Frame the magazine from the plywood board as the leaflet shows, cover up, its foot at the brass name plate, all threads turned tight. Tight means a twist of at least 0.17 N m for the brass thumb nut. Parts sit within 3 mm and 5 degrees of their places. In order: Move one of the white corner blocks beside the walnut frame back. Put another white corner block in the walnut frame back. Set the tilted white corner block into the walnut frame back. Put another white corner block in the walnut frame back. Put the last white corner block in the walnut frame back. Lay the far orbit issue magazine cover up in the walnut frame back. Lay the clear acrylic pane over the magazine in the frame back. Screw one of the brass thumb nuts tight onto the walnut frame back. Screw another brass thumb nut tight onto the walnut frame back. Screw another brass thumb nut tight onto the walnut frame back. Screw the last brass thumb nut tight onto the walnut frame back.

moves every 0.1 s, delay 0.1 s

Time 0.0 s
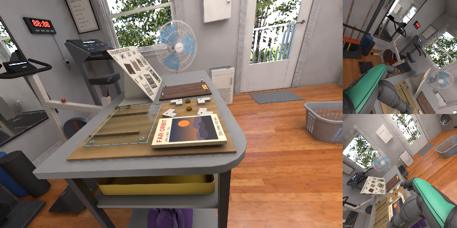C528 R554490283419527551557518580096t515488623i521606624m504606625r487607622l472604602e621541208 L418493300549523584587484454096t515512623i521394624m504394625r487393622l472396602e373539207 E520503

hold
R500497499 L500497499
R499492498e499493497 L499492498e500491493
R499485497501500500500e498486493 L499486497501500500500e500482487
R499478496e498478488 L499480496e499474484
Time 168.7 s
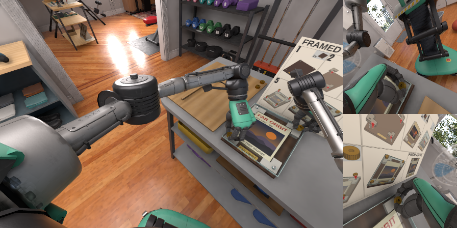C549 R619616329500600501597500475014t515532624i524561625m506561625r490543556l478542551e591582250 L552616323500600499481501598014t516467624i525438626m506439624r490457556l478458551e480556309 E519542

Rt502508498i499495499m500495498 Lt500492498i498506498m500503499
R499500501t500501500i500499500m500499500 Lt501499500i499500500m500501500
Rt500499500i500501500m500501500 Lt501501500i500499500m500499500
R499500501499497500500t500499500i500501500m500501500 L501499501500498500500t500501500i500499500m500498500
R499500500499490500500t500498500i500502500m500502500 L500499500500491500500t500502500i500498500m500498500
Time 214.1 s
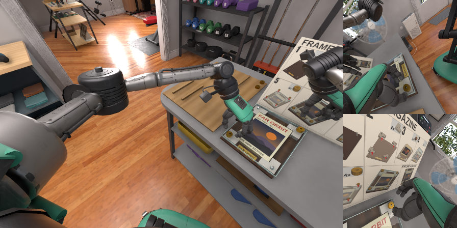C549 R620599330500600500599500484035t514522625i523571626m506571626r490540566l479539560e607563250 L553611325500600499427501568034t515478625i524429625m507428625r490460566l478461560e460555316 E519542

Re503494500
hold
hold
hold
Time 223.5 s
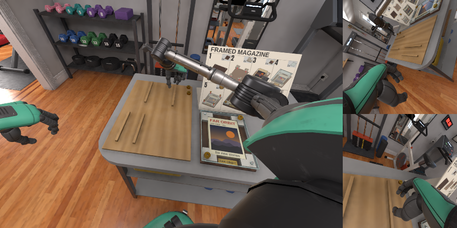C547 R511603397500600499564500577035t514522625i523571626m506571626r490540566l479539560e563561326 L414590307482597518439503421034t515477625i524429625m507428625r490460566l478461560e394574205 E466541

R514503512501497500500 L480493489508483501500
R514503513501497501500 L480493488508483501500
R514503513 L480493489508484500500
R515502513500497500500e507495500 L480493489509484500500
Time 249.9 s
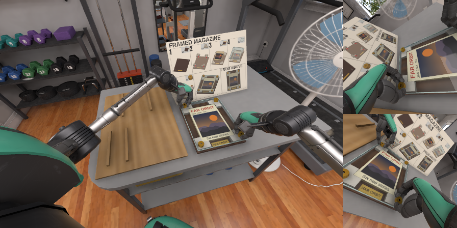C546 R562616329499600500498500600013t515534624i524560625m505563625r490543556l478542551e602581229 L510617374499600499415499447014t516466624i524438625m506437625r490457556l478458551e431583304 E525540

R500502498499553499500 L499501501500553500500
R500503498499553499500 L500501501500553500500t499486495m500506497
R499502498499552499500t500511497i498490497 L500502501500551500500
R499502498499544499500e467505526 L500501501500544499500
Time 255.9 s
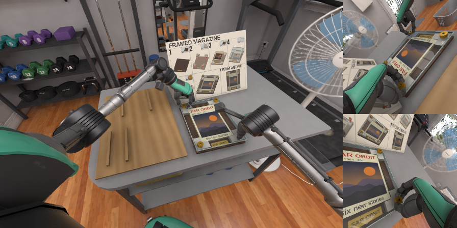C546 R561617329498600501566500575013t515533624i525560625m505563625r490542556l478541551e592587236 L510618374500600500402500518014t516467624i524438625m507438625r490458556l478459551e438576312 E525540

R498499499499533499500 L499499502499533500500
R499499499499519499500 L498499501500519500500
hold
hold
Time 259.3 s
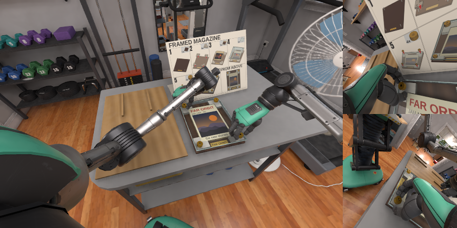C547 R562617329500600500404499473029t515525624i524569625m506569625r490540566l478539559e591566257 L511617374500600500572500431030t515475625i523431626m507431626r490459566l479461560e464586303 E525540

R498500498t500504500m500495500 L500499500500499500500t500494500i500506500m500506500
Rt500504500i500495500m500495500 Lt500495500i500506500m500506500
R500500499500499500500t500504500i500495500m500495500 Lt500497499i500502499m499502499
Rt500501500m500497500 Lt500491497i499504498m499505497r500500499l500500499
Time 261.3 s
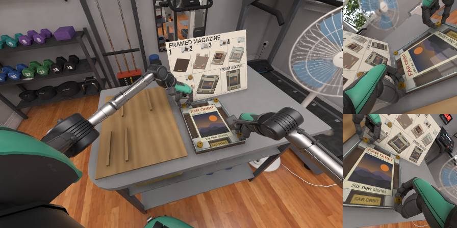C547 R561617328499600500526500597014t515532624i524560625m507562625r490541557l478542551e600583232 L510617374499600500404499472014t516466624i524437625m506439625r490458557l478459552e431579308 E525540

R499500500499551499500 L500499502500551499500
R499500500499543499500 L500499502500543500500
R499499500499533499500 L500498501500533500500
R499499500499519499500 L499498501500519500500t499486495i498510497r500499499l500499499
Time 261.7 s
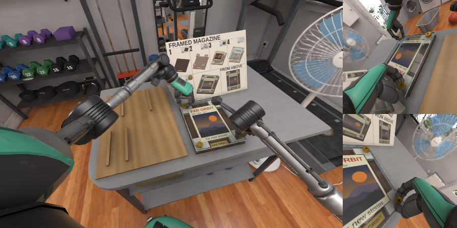C546 R561617329499600501581501558014t515532624i524560625m506561625r490542556l478542551e586588242 L510618374500600500408500540014t517466624i524437625m506439625r490458557l478459552e447570316 E525540

hold
Rt502512496i499495498m500492496r500501499 L499499500500502501500
Rt501510497i499496499m500494497
hold
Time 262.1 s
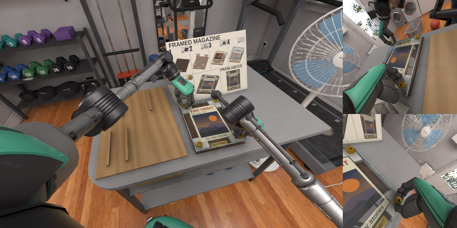C546 R561617329500600500590500544014t515532624i524560625m506561625r490542556l478542551e581588246 L510617374500600500417500555014t516466624i524437625m506438625r490457556l478458551e453566318 E525540

Rt501507498i499497499m500495498 Lt499490497i498508498m500506498
Rt500503499i500499499m500498499 Lt500496499i499503499m500502499
Rt500499500i500500499m500501500 L499499501500499500500t500501500i500499500m500499500
Rt500499500i500501500 Lt500501500m500499500
R499500500500498500500t500498500i500502500m500501500 L499499500499498500500t500502500i500499500m500499500
R499500500500491500500t500498500i500502500m500502500 L499499499499491500500t500503500i500498500m500498500
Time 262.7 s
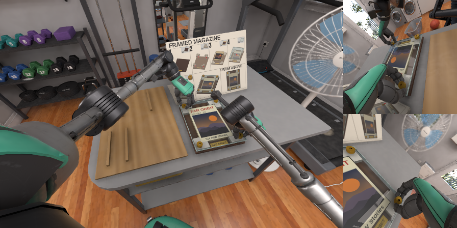C546 R561617329500600500590500544017t515530624i524562625m506563625r490543556l478542551e581588246 L510617375500600500416500555017t516467624i524434626m506436626r490457556l478458551e453566318 E525540

R500500499500481500500t500495500i500505500m500506500r500499502l500499501 L499499499500481500500t500506500i500496499m500495499r500501501l500501501
R500500499500467500500e529495480 L499500499500466500500t499506500r500501502
R501500498500455500500i500504501m500505500r500499505l500499504 L500500498500455500500i500498500r500502506l501502505
R501499498500449501500m500502500r500499504 L500500497500449500500i500500501r500501504l501501503
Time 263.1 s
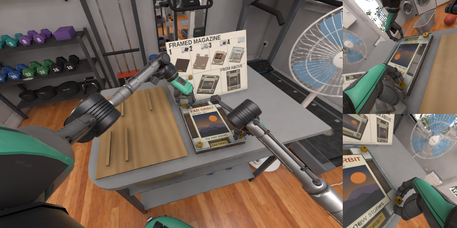C547 R561617329500600500575500566026t515526624i524567625m506568625r490542557l478541551e588587241 L510617375499600500405499531027t516473624i524431625m506432625r490458557l478459551e445571315 E525540

R501500498500448501500r500497504l501499506 L501499497500448500500r500502504l501501505
R501500499500448501500m500499500r500499505 L501499497500448499500r500502503l501501504
R502500499500448501500l501499503 L501500498500448499500r500501503l500501504
R502500500500448501500r500501503 L501500498500448499500r500500502l500500502
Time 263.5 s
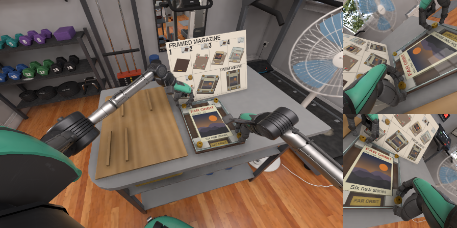C546 R561617328501600499513501599029t515525624i524569626m506570625r490539563l479539558e601582231 L510617374499600500408499460029t515475624i524431626m506431625r490461563l479461557e429579307 E525540

R502500500500448502500l500500501 L502500499500448500500m500500501
R502500500500447502500 L502501499500448500500r500499501
R502500501500447501500 L502501500500448500500r500499501
R500500501500448501500 L501501500500447501500r500499501
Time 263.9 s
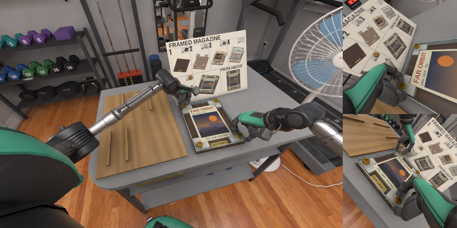C546 R562617328501600499442501582029t515525624i524569626m506569625r490540566l479539559e606575232 L510617374500600500459500409029t515475624i524431626m506431626r490460565l478461559e431585303 E525540

R500500501500448501500 L501500501499447501500
R500500501500448501500 L501501501499447501500
R500499501500449501500 L501500500499449501500e552495506
R499499501500457501500 L501500499499456502500
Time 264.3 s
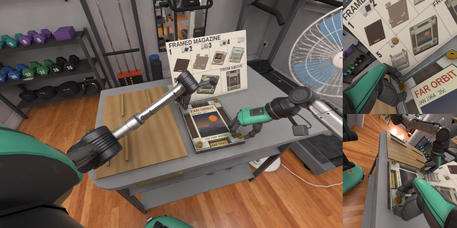C546 R562617328500600500402500522029t515525624i524569626m506569625r490540566l479539559e600571245 L510617374501600500532500405029t515475624i524431626m506431626r490460566l478461559e448589302 E525540

R499499500500467500500 L501500499499467502500
R499499500500481499500 L501500499499481502500
hold
hold
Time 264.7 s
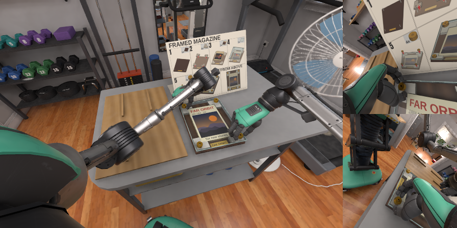C547 R561617328499600500404499474029t515525624i524569626m506569625r490540566l479539559e592566256 L511617374500600500572500431029t515475624i524431626m506431626r490460566l478461559e463586304 E525540

hold
R500500500500500500500t500502501i500496500m500497500 Lt500498501i500504500m500504500
R499500499t500507501i500494500m500495500 L499500500500500500500t500496501i500506500m500506500
Rt500505500i500494500m500495500 Lt500495500i500506500m500506500
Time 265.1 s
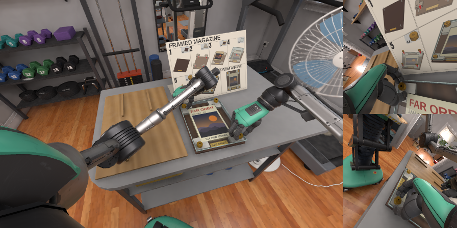C546 R561617329500600500404500473026t515526625i524566626m506567625r490540566l479539559e592566257 L511617374499600500573500431026t515474625i524433626m506433626r490460566l478461559e463585304 E525540

Rt500506500i500495500m500495500 L499500500t500494500i500506500m500506500
Rt500503499i500498499m500499500 Lt500496499i499503499m500502499
R499500500500501500500t501507498i499497499m500499499r500500499l500500499 L500500500500501500500t501491497i499504498m500503498r500500499l500500499
R499500500500509500500t501513496i499495498m500496498r500500497l500500497 L500500499500509500500t501485495i499506498m500506497r500500497l501500497
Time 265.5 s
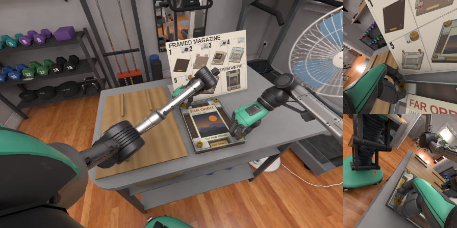C546 R561617328500600500404500473017t515530625i524561625m506563625r490540566l478539559e592566257 L510617374499600500572500431017t515470624i524438625m506438625r490460565l478461559e463585304 E525540

R500500500500520500500t502518494i499493497m500494497l501500497 L499499499500520500500t502483495i499508498m500507497
R500499499500534500500r500500497e524511471 L499499499500534499500r500500497l501499497
R500499499500545500500t501512497i499495499m500496499r500500497l501501498 L499499499500545499500t501484495i498509497m500507497r500500497
R499499499500551500500l501501498 L499499499500551500500t500484495l500500498e448500498
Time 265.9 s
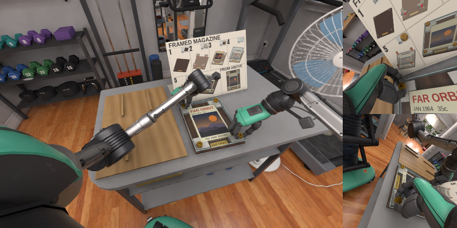C547 R561617328500600500400500507014t515532624i524560625m507562624r490540562l479539556e597569250 L510617374500600500545500411014t516468624i524439625m506439625r490460562l479460556e455587303 E525540

R500499499500553500500t502513497i498494499m499494498r500500497l500500498 L499499499500553500500r500500497l500500498
R500500499501553500500t503515496i498493498m499493497l500500498 L499499499500553499500
R500500499501552500500t503516495i498492497m499492497r500501497l500500498 L498499499500553499500t499485495r500499497l500499498
R499500499500552501500l500501498 L498499499500552499500
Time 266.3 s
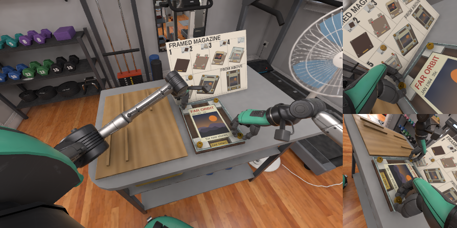C546 R562617328501600500432501573014t514533624i524561625m506562625r490540559l479540553e606573234 L510617374499600500473499404014t517467624i524438626m507439625r490460559l479460553e436586303 E525540

R499500500500552501500 L499499500500552499500
R499500500500552500500r499501498l500501499 L499499501500552499500m499508497r499499499l500499499
R499500500500553499500 L498499501500552499500
R499500500500553499500 L498499502500552499500
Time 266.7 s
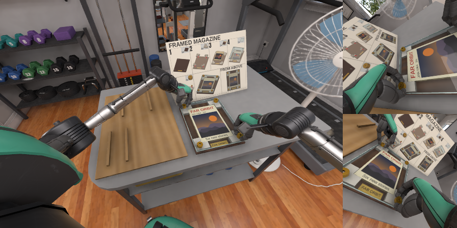C546 R561617328499600500498500600014t514533624i524561625m505562625r490542557l478541552e606577230 L510618374499600500415499447014t516467624i524438625m506439625r490458557l478458552e428580305 E525540

R500500501500553499500 L499499502499553499500t499486495r500499499l500500499
R500500501499553499500 L499499503499553500500
R500500501499552500500e463510532 L499499503500551500500
R500500500499544499500 L500499502500543500500
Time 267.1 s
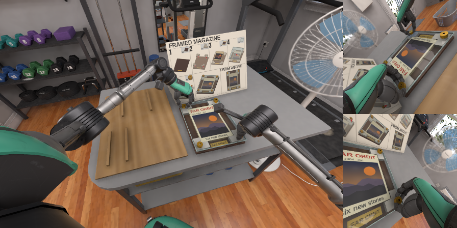C546 R561617329499600501566500575014t515533624i524561625m505562625r490542556l478541551e594585238 L510618374499600500402499518014t516467624i524437626m506439625r490458556l478458551e438574313 E525540

R499500500499533499500 L500499502500533500500
R500499500498519499500t502512496i499493498m501494497r500501499 L499499501500519500500
Rt502510497i499494498m501495498 Lt498487496i498511497r500499500
hold
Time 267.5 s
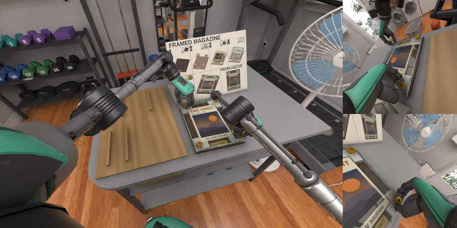C547 R561617329500600500590500543014t515532624i524560625m506562625r490542556l478541551e583587246 L510617374500600500416500555014t516466624i524437626m506439625r490457556l478458551e452566318 E525540

R499500499r500501500
R499500499500500500500t501508498i499496499m500496499 L499499501t498490497i499508498m500506498
Rt500503499i500499499m500499499r500500499 Lt500497499i500503499m500502499
Rt500499500i500501500m500500499r500499500 Lt500501500i500499500m500499500
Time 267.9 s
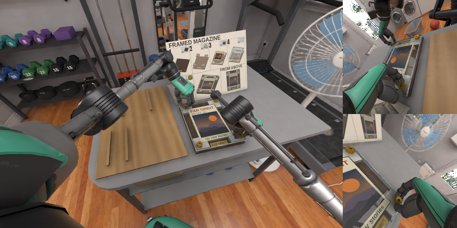C546 R561617329500600500590500543015t515532624i524561625m507563625r490543556l478541551e583587246 L510617374500600500417500555014t516467624i524437626m506438625r490457556l478458551e453565318 E525540

R500500500500499500500t500498500m500501500 Lt500501500i499499500m500499500
R500500500500498500500t500498500i500501500m500501500 L499499500500498500500t500502500i499499500m500499500
R500500499500491500500t500497500i500502500m500502500 L499499499500490500500t500503500i500498500m500498500
R499500499500481500500t500494500i500506500m500505500r500500501l500499501 L499499499500481500500t500506500i500495499m500495499r500501501l500501501
R500500499500466500500t500494500r500498503l500499504 L499500499499467500500m500495499r500500503
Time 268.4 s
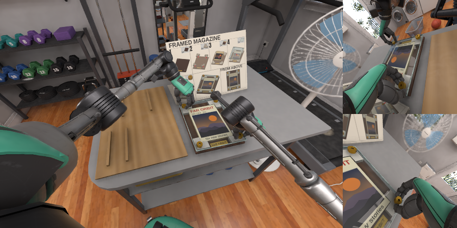C546 R561617329500600500588500548020t515529624i524563625m507565625r490542556l478541551e584587245 L510617374500600500414500550020t516469624i524434626m506435626r490457556l478458551e451567318 E525540

R500500499500455500500t500494500i499504500r500499506l500499503e536491474 L500500498499455500500t499504500i500498499r500501504l501502505
R501500498500449500500r500499504l501499506 L500500497500449500500m500499500r500501503l501501504
R501500498500448501500t500498500 L501499497500448500500i500501500r500502506l501502504
R501500499500448501500r500500502 L501499498500448499500l501501503
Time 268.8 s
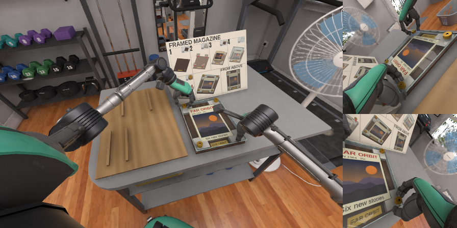C547 R561617328501600500548500588031t515523624i524569625m507569625r490541561l478540556e597583236 L509617374499600500400499496029t515474624i524431625m506431625r490458560l478460555e435575311 E525540

R501500499500448501500t500502500r500500502l500500502 L501500498500448499500m501500500r500501504
R502500500500447501500r500500502 L501500498500448499500l500500502
R502500500500448502500r500500502 L501500499500448500500r500500501
R502499501500448502500i501500500r500500502 L501500500500448500500r500500501
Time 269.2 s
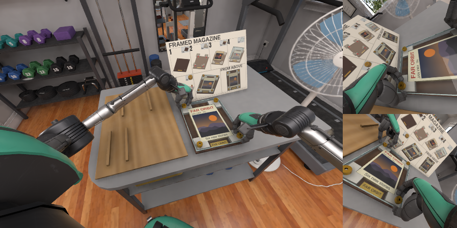C547 R561617328501600499476501597030t515524624i523569625m507569625r490540564l478539559e606576230 L510617374500600499429499430029t515475624i524431625m506431625r490460565l479462558e427580305 E525540

R501499501500448501500r500500502 L501501501500447501500l500499501
R501499501500447501500 L501501501500447501500
R500499501500447501500 L501500501500447501500
R499499501500448501500 L501500500499447501500
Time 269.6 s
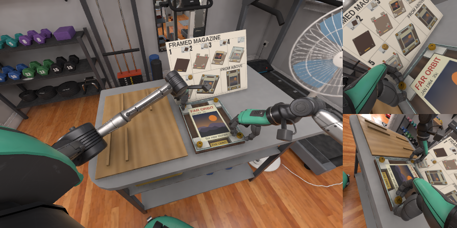C547 R561617328501600500417501555030t515524624i524569625m507569625r490540566l478539560e605572237 L510617374501600500495500400029t515475624i524431625m507431625r490460566l478461559e437586303 E525540

R498499501500449501500 L501500500499449502500
R499499501500457501500 L501500500499457502500
R499499500499467500500 L501500499499467502500
R500499500499482499500 L501500498499481501500
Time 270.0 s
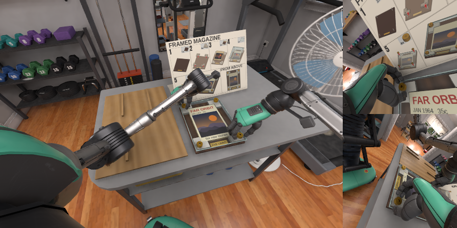C547 R561617328499600501401499489030t515524624i524569625m507569625r490540566l478539560e596568252 L510617374501600500560500420029t515475624i524431625m507431625r490460566l478461560e457586304 E525540

R499499500500493499500
R500499499500499500500 L500500499500499501500
Le498497502
L500500500
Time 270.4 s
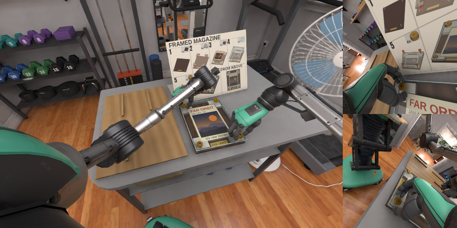C547 R561617328500600500404500473030t515524624i524569625m507569625r490540566l478539560e592566257 L510617374500600500573500431029t515475624i524431625m507431625r490460566l478461560e462585304 E525540

hold
Rt500502500i499498500m500498500 Lt500498500i500502500m500502500
Rt500508500i499496500m500496500 Lt500496500i500504500m500508500
R501500500t500504500i500496500m500496500 L500499500i500504500m500504500
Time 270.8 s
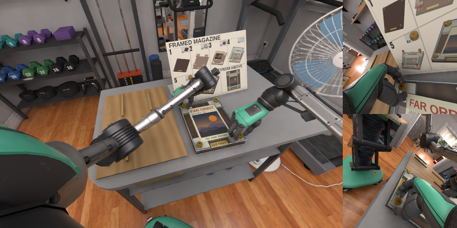C546 R561617328499600500404499473029t515525624i524568625m507569625r490540566l478539560e592566257 L510617374499600500573500431028t515474624i524432625m507431625r490460566l478461560e462585305 E525540

R501500500500499500500t500504500i500496500m500496500 L500499501500499500500t500497500i500504500m500504500
Rt500498500i500496500m500496500 Lt500497500i500504500m500504500
Rt500498500i500496500m500496500 L500500500t500497500i500504500
R500499499500502500500t500504499i500499499m500499499 L500500499500502500500t500498500i499500500m499500500
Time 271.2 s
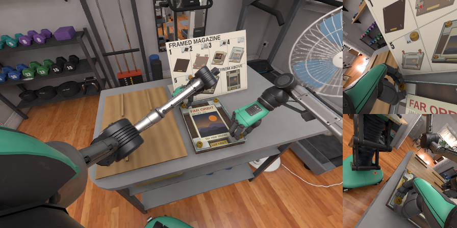C546 R561617328499600500404499472019t515529624i524563625m507563625r490540566l478539560e592566257 L510617374499600500573500432019t515471624i524437625m507438625r490460566l478461560e462584305 E525540

R500499499500510500500t501511497i499497499m500497498r500500497l500500498 L500500499500510500500t501493498i499502499m499502498r500500498l501500498
R501500499500520500500t501515496i499496498m499495497l501500497e517506483 L499500499500520500500t501488496i499505498m499505497r500500497
R500500499500534499500t501510497i499497499m499495498r500500497 L499500499500534500500t501490497i500505498m500505498r500500497l501500497
R500500499500545499500t501509498i500496499r500500497l501501497 L499499499500545500500r500500497
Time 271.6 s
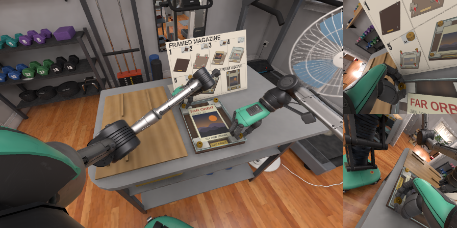C547 R561617328500600500401500486015t515532623i523561625m506563624r490540564l479539558e595567253 L510617374499600500563500422015t516469624i523438625m506439624r490460564l479461558e458586305 E525540

R500500499500552500500t502511497i499495499m500493498r500500497 L498499499500551499500t500489497i499505499r500500497l500500498
R501500499501553501500t502512496i499494498r500500497l500500498 L498499499500553499500t499488496i499506498m500506498r500500497l500500498e449494498
R501500499501553500500t502513496m500492497r500500497l500500498 L498499499500553499500t499487496i498507498r500500497l500499498
R500500499501552500500i499493498l500500498 L498499499500553500500t499487496i498509497m500508497r500500497l500499498
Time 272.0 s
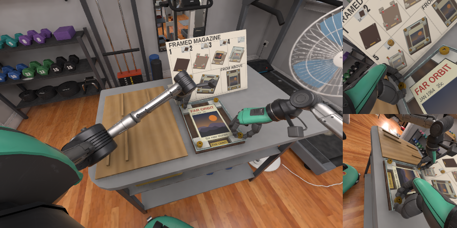C547 R561617328500600499414501551014t515533623i523561625m506563625r490540560l479540555e605571238 L510617374499600500501500400015t516468624i524438625m506439625r490460561l479461555e440586304 E525540

R500500499500552500500r500501498l500501498 L498499499500552499500l500499498
R500500499500552500500l500501498 L498499500500552499500
R500500500500553499500 L498499501500552499500t499487496r500499498l500499498
R500500500501553499500t501511497r499501499l500501499 L498499502500552499500
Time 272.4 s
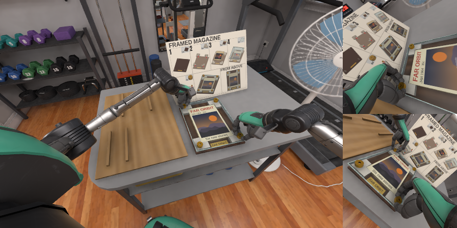C547 R561617328499600499470501595014t515533623i524562625m506563625r490541558l479541552e608574230 L510617373499600500433499426014t516467623i523438625m506438625r490460558l478459553e427581305 E525540

R500500500501553499500 L498499502500552499500
R500500500500553499500 L499499502500553499500r499498499
R500500501499554499500r500501499e466514530 L499499503500553499500
R500500501499552499500 L499499503500551499500
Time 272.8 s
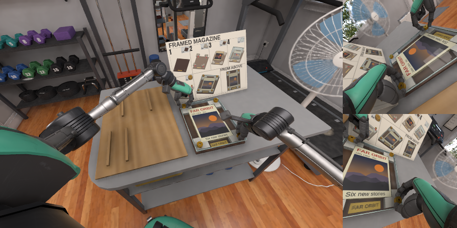C546 R561617328499600500542500591014t515533624i524561625m506563625r490542557l478542551e599582235 L510617374499600500400499491014t516467624i523438625m506439625r490459556l478458551e433575311 E525540

R500500500499544499500 L499499503500543500500
R500500500499533499500 L500499503500533500500
R500500499499519499500t501510497i499495498m500494498r500501499 L499499502500519500500
Rt500508498i499496499m500496499
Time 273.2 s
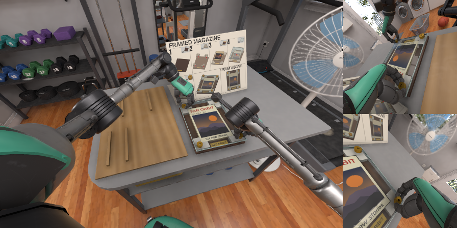C546 R561617329499600500587501549014t515532624i524561625m506562625r490542556l478542551e586585246 L510617374500600500413500550014t516467623i523437625m506439625r490457556l478458551e450567318 E525540

R500500499500501499500t500509497i499495498m500495498 L499499501t498488496
Rt500511497
Rt500513496i499494498m499494497
Rt500510497i499495498m500495498 Lt498491497i499507498m500506497
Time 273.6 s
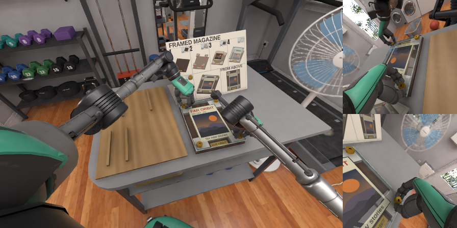C546 R561617329500600500590500543015t515532624i523561625m507562625r490543556l478542551e584585247 L510617374500600500417500555014t515467623i523437625m506438625r490457556l478458551e453565319 E525540

Rt500503499i500498499m500498499 Lt499497499i500502499m500502499
Rt500499500i500501500m500501500 Lt500501500i500499500m500499500
Rt500499500i500501500m500501500 Lt500501500i500499500m500499500
R500500500500497500500t500498500i500502500m500502500 L499499501500497501500t500502500i499499500m500499500
R500500500500490500500t500498500i500503500m500503500 L499499500500490500500t500503500i499498500m500499500
R500500499500481500500t500496500i500504500m500504500 L499499499500481500500t500504500i500497500m500497500
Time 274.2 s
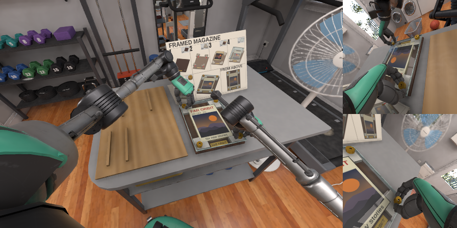C546 R561617329500600500590500544018t515530624i524563624m506564625r490543556l478542551e584585246 L510617375500600500416500554019t515468624i524434625m507435625r490457556l478458551e453565319 E525540

R500500499500467500500r500500501e528493481 L499500498500467500500
R500499499500455500500m500502500 L499500498500455500500
R501499498500449501500 L500499498500449500500t500502501m500498500r500500503l501502502
R501499498500447501500l500500501 L501499497500448499500t500502501r500501504l501502506
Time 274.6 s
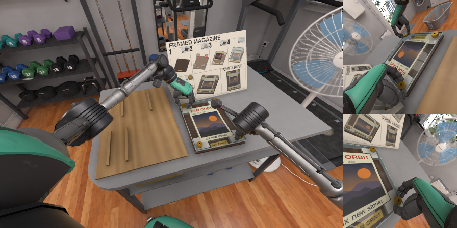C547 R561617328500600500563500577025t516527624i524567625m506568625r490543556l478542551e594583239 L509617374499600500401499514025t515472623i524432625m507433625r490457556l478458551e439573313 E525540

R501499499500447501500t500499500r500499502l501498502 L501499498500448499500t500502501r500502507l500501504
R501499500501448501500i500501500r500500503l501498503e525479484 L501500498500448499500r500501504l500501502
R501499500501448501500r500498505l500499502 L501500498500448499500t500501500r500499503l500500502
R502499500500448501500i500501501l500500502 L501501498500448500500r500500502
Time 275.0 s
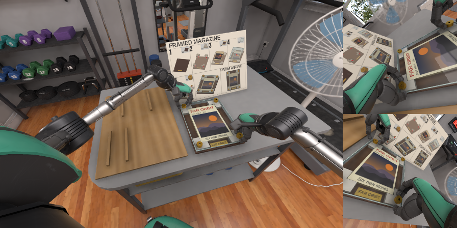C546 R561617328501600499494501600027t516526624i524567624m506568625r490542558l479540553e606576231 L509617374499600500417499444028t515475625i524432625m507431625r490459562l478461556e426578307 E525540

R502499501500448501500i500501501r500498503 L501500500500448500500r500501503
R501499501500448502500r500500502l500500502 L502500501500447501500l500500502
R500499501500447502500r500500501 L501501501499447501500
R500499501500447501500 L501501501499447501500l501500501
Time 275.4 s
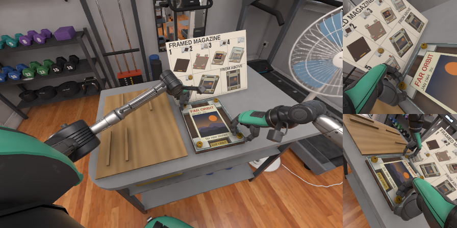C546 R562617328501600499429501570028t516526624i524568625m506568625r490540563l478540555e608571234 L510617374500600500477500403029t515475625i524432625m507431625r490460565l478461558e433584304 E525540

R499499501500448501500l501500501 L501501500500447501500l501500501
R499499501500449501500r500500501 L501500500500449502500e551497505
R499499501500457500500r500500502l500500501 L501500500499457502500
R499499500500467500500m500501501l500500502 L501500500499467501500
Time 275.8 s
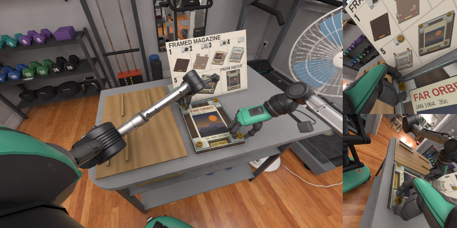C547 R562617328500600500400500504028t516526624i524568625m506568625r490541563l479540557e599568249 L510617374501600501548500412029t515475624i524432625m507431625r490460566l479461559e451586305 E525540

R499499500499481500500 L500500498499481501500
Rt499499500r500500501
Rl500499501
hold
